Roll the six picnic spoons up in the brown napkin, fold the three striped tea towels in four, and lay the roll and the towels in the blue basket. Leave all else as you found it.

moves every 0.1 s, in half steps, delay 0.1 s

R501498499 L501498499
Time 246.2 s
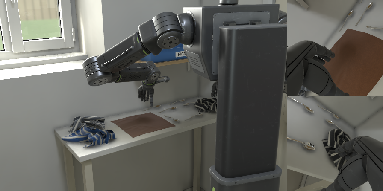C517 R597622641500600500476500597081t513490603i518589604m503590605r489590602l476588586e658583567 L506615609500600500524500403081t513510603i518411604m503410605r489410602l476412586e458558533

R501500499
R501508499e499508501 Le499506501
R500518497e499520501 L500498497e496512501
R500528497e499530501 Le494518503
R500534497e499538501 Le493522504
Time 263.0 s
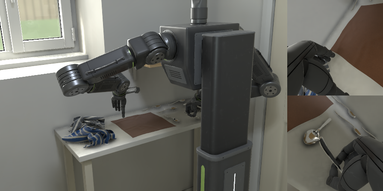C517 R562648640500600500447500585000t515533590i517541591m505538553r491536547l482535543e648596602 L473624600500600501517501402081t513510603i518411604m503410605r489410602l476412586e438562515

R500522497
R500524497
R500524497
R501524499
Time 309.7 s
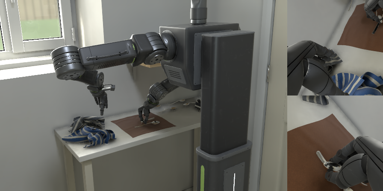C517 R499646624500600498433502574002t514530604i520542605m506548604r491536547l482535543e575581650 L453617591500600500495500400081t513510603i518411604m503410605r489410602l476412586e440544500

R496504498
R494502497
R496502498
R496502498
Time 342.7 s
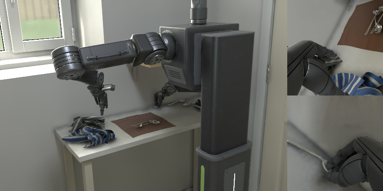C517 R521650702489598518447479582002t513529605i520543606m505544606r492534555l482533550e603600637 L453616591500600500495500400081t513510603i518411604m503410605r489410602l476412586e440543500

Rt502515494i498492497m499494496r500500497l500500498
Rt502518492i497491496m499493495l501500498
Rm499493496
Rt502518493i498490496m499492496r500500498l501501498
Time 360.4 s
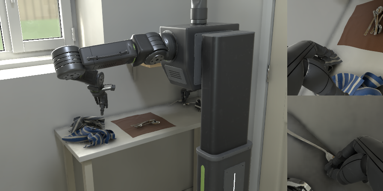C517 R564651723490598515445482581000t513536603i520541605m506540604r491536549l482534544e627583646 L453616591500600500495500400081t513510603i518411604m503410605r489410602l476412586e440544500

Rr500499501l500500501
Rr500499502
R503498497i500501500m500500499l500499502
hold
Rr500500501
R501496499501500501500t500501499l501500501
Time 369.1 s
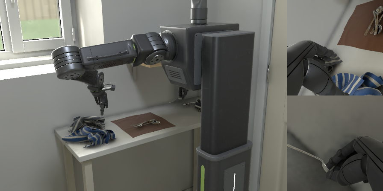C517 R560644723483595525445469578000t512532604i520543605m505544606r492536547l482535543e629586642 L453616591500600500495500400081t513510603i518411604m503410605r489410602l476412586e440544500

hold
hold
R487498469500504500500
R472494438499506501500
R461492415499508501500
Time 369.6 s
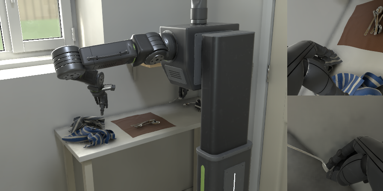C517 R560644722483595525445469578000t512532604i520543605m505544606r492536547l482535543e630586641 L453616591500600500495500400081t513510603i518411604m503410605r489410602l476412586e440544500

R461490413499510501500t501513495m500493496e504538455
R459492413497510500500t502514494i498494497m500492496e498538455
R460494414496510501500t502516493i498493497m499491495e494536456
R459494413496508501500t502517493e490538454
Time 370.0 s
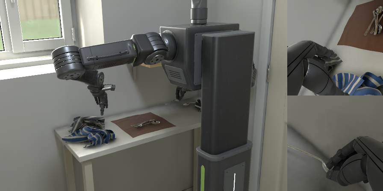C517 R553642707484595525450470581000t512532604i520543605m506544605r492536547l482535543e632593633 L453616591500600500495500400081t513510603i518411604m503410605r489410602l476412586e440544500

R460492411497508503500m499491495e487538454
R460492411499508501500t502514494m501492495e483538456
R459492413499510501500t502516493m501491495e477536456
R457494414497508500500i497492497
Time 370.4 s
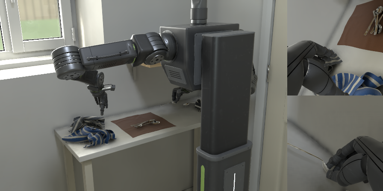C517 R546641692484596524455471584000t512533604i521543605m505544605r492536547l482535543e630600625 L453616591500600500495500400081t513510603i518411604m503410605r489410602l476412586e440544500

R456496412497508503500t501514495i498494498m499492496
R454498414t501511497i498494498m498493497
R454500414498504504500
R456500415498504504500t501511496
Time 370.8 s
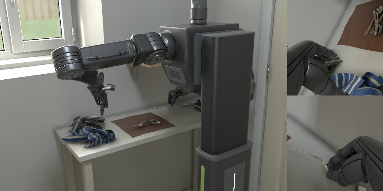C517 R538641677484596524459472587000t512532604i520544606m506543605r492536547l482535543e625606617 L453616591500600500495500400081t513510603i518411604m503410605r489410602l476412586e440544500

R454500414498504504500
R453500415498504504500
R453500415498504504500e462522451
R453500415498504504500
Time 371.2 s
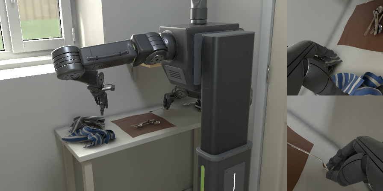C517 R530641662483596523462472588000t512532604i520543606m505543606r492536547l482535543e619611607 L453616591500600500495500400081t513510603i518411604m503410605r489410602l476412586e440544500

R453500415500504506500
R454500417
R454500417498502504500
R457502420498502504500
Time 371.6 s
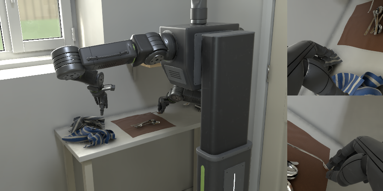C517 R522641647481595524465471589000t512532604i520543606m505543606r492536547l482535543e612615598 L453617591500600500495500400081t513510603i518411604m503410605r489410602l476412586e440544500

R461506427498504504500e466506455
R470514445
R481520463500502503500
R492516480i499495498
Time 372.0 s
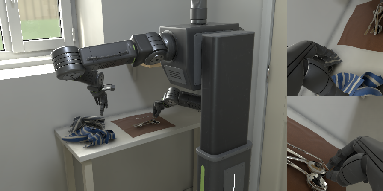C517 R515642635480595523467471590000t512532604i520543606m505543606r492536547l482535543e606616589 L453616591500600500495500400081t513510603i518411604m503410605r489410602l476412586e440544500

R499510490
hold
R501500499m500494496
hold
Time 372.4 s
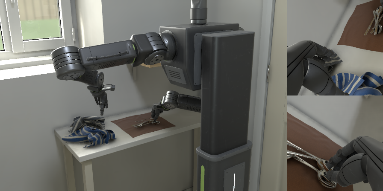C517 R513644632479595524468470590000t512532604i521543606m505543606r492536547l482535543e605616588 L453616591500600500495500400081t513510603i518411604m503410605r489410602l476412586e440544500

hold
R503502500
R504506502
R504508502
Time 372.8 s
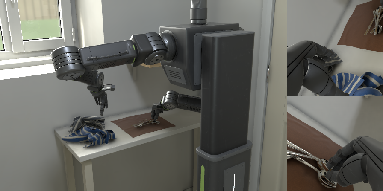C517 R513644632479595523468471590000t512532604i521543606m506544605r492536547l482535543e605616588 L453617591500600500495500400081t513510603i518411604m503410605r489410602l476412586e440544500

R503508500
R503508500
R504508499
hold
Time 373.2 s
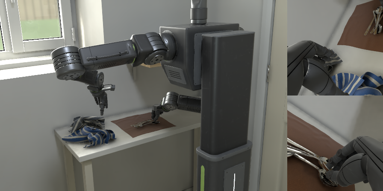C517 R513646632479595523468471590000t512532604i521543606m506543605r492536547l482535543e606616588 L453616591500600500495500400081t513510603i518411604m503410605r489410602l476412586e440544500

hold
R503500500
hold
hold
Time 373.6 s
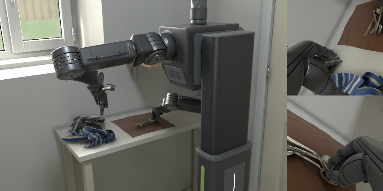C517 R514647632479595523467471590000t512532604i521543606m506544605r492536547l482535543e606616588 L453616591500600500495500400081t513510603i518411604m503410605r489410602l476412586e440544500

hold
Rt501508498i499496499m499495498
Rt500502499i500499499m500499499
Rt500499500i500501500m500501500
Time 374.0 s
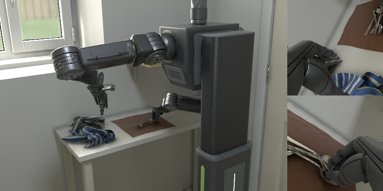C517 R514647632479595523467471590000t512532604i521544606m505544605r492536547l482535543e606616588 L453617591500600500495500400081t513510603i518411604m503410605r489410602l476412586e440544500

Rt500499500i500502500m500501500
Rt500499500i500502500m500502500
Rt500498500i500503500m500503500
Rt500494500i500508500m500508500r500500501l500500501
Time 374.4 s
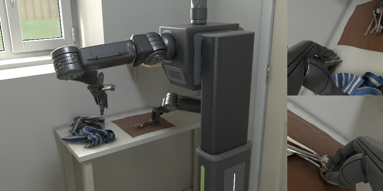C517 R514647632479595523467471590003t512530605i521545606m505545605r492536547l482535543e606616588 L453617591500600500495500400081t513510603i518411604m503410605r489410602l476412586e440544500

Rt500489500i500513500m500512500
Ri499511500r500498505l500498504
Rt501495500m500506500r500499503l500499503
Rr500498504l501499505
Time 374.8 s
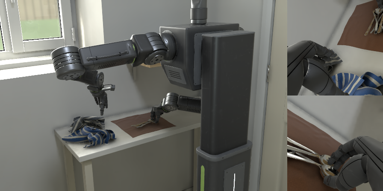C517 R514647632479595523468471590023t512521605i521556606m505556605r492535549l482534545e606616588 L453617591500600500495500400081t513510603i518411604m503410605r489410602l476412586e440544500

Rr500499503l501499503
hold
Rr500500502l500500501
Rl500500501
hold
Rr500500501
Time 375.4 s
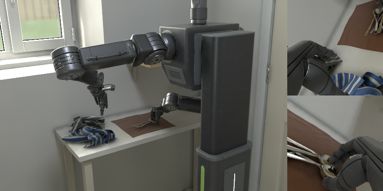C517 R514647632479595523468471590026t513520605i520559606m505558605r492533555l482533550e606616588 L453616591500600500495500400081t513510603i518411604m503410605r489410602l476412586e440544500

hold
R503496500t500499500i500502500m500502500
R503484500500498497500
R506472503499496496500t500497500i500503500m500503500
R510464510499496496500t500498500
R516468520500496494500t500497500i500502500m500502500
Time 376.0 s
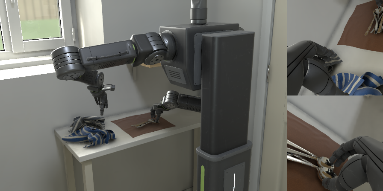C517 R514644633480595523466471590031t513518605i520561606m506561605r492533555l482533550e606616588 L453617591500600500495500400081t513510603i518411604m503410605r489410602l476412586e440544500

R529476542499494493500
R542486562497494494500t500498500i500502500m500502500e531494550
R553494579497494494500e544490561
R560498589497494494500t500498500m500502500e549486566
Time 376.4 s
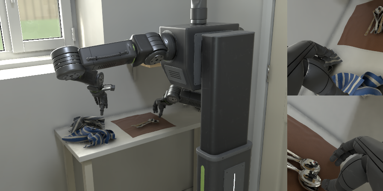C517 R519640640483596521462474589035t513516605i520563606m506563605r492533555l482533550e608615593 L453617591500600500495500400081t513510603i518411604m503410605r489410602l476412586e440544500

R562500592497494494500i500501500e551482565
R564500594499494496500t500498500i500502500m500502500e551476565
R564502594499494496500
R564500594500494494500t500498500i500502500m500502500
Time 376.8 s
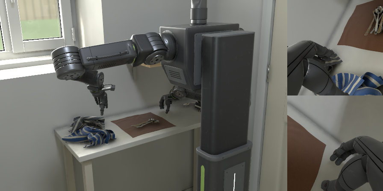C517 R529641656485597519458476587039t512514605i520565606m506565606r492533555l482533550e617612604 L453616591500600500495500400081t513510603i518411604m503410605r489410602l476412586e440544500

R564500594499494493500
R562500592499494493500t500498500i500502500m500502500
R562502592497496494500
R561502588499496496500
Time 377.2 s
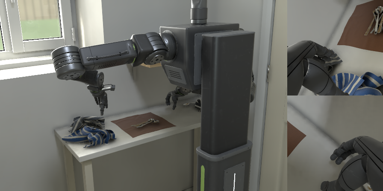C517 R539641673488598518453479586042t512512605i520567606m506567606r492533555l482533550e625607615 L453616591500600500495500400081t513510603i518411604m503410605r489410602l476412586e440544500

R559502582499496496500
R554502575499496496500e530460546
R549504566497496497500
R546506561
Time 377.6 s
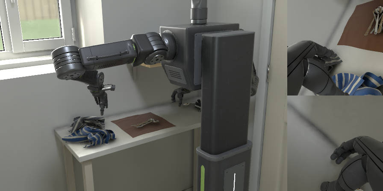C517 R549642687491598516451481585043t512512605i520567606m506568606r492533555l482533550e631600623 L453616591500600500495500400081t513510603i518411604m503410605r489410602l476412586e440544500

R545506556
R544506555499498499500
R545508554
R545508554499496499500
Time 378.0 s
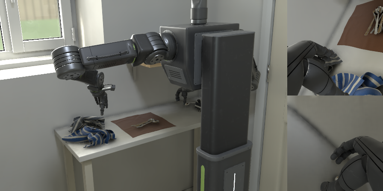C517 R557643697491599515449483585044t512512605i520567606m506568606r492533555l482533550e634595628 L453616591500600500495500400081t513510603i518411604m503410605r489410602l476412586e440544500

R545508554
R541506549499498499500
R527504532
R515500516
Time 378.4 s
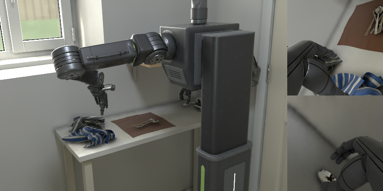C517 R564645706492599513448484584044t512512605i520567606m506568606r492533555l482533550e636591633 L453616591500600500495500400081t513510603i518411604m503410605r489410602l476412586e440544500

R504498504
hold
hold
R500500497
R500504497
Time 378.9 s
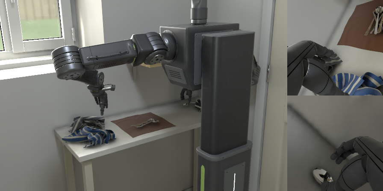C517 R565645708492599513448484584044t512512605i520567606m506568606r492533555l482533550e636590634 L453616591500600500495500400081t513510603i518411604m503410605r489410602l476412586e440544500

R500510497
R500512497
R500514497497500500500
R501512499
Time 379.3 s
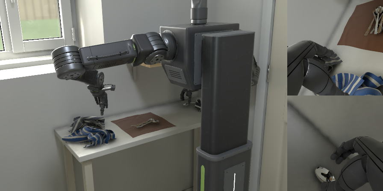C517 R564647707492599513448484584044t512512605i520567606m506568606r492533555l482533550e635590634 L453616591500600500495500400081t513510603i518411604m503410605r489410602l476412586e440544500

R501512499
R503514497
R502514496
R500512497
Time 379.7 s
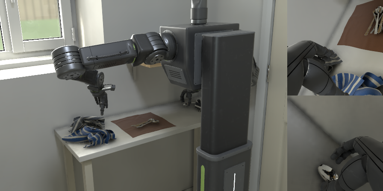C517 R565649707492599512448485584044t512512605i520567606m506568606r492533555l482533550e635591634 L453616591500600500495500400081t513510603i518411604m503410605r489410602l476412586e440544500

hold
R501502499499500499500
hold
R501500499
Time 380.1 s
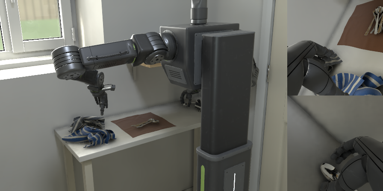C517 R564650707492599512448486584043t512512604i520567606m506568606r492533555l482533550e634592633 L453616591500600500495500400081t513510603i518411604m503410605r489410602l476412586e440544500

hold
Rt500505500i500495500m500495500
hold
Rt500505500i500495500m500495500
Rt500504500i500494500m500494500
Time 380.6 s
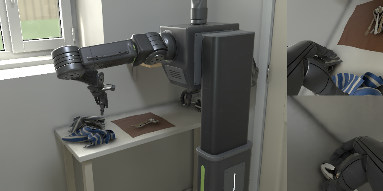C517 R564650707493599511448486584037t512515605i520564606m506564606r492533555l482533550e634591634 L453616591500600500495500400081t513510603i518411604m503410605r489410602l476412586e440544500

Rt500504500i500494500m500494500
Rt500504500i500494500m500494500
Rt500504500i500493500m500494500
Rt500499500i500494500m500499500
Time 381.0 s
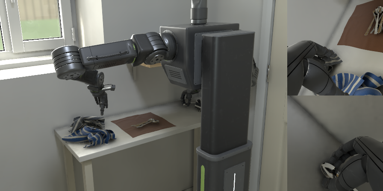C517 R564650707493599511448486584026t513519605i520557606m506558606r492533555l482533550e634591634 L453616591500600500495500400081t513510603i518411604m503410605r489410602l476412586e440544500

Rt500502499i500498499m500498499
R501500499t501510498i499496498m499495498r500500499l500500499
Rt502517496i499495498m499493497r500500497l500500498
Rt501515497l501500498
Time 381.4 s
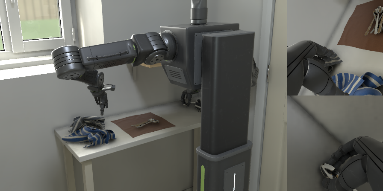C517 R564650707493599511448486584024t512518604i520554605m505556605r492533555l482533550e634591634 L453616591500600500495500400081t513510603i518411604m503410605r489410602l476412586e440544500

Rm500494498l501500498
Rt500507498i499495499m500496499r500500498l501500498
Rt500505499i499495499m500496500r500500498
Rr500500498l500500498
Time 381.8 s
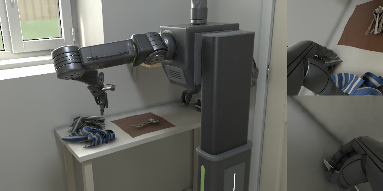C517 R564650707493599511448486584004t513532602i519549604m505549603r492533552l483533547e634591634 L453616591500600500495500400081t513510603i518411604m503410605r489410602l476412586e440544500

R501500499t501506498i500495499m500496499r500500498l500500498
Rt501508498i500495499m500495499r500500498
Rt501508497i500495499m500494498r500501498l500501498
Rt501510496i499494498
